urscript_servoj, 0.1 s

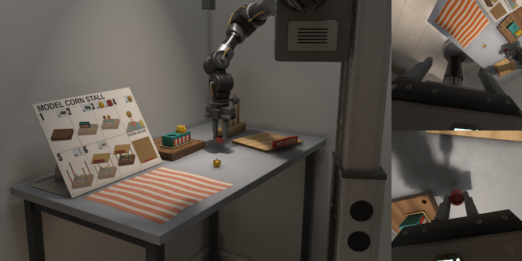R joints 66 63 -117 111 -46 -26 66, 324 -414 62, 1 0 -100, -91 42 0, 31. L joints 134 12 -85 129 -70 41 -143, 310 56 546, 0 0 -100, 0 -100 0, 110. Torso joints 905. Base. Camera 144 1375 519, 15 -96 -23, -99 -15 0
servoj([1.1518, 1.0923, -2.0389, 1.9431, -0.8056, -0.4586, 1.1485]) # right
rq_move(183) # right
servoj([2.3329, 0.2058, -1.4753, 2.2500, -1.2174, 0.7174, -2.4964]) # left
rq_move(0) # left
set_torso([0.905])
set_base([0.000, 0.000, 0.0000])

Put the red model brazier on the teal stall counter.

servoj([1.2350, 0.9772, -2.0102, 1.9194, -0.9291, -0.4079, 1.2847]) # right
rq_move(208) # right
servoj([2.3324, 0.2048, -1.4747, 2.2510, -1.2166, 0.7165, -2.4939]) # left
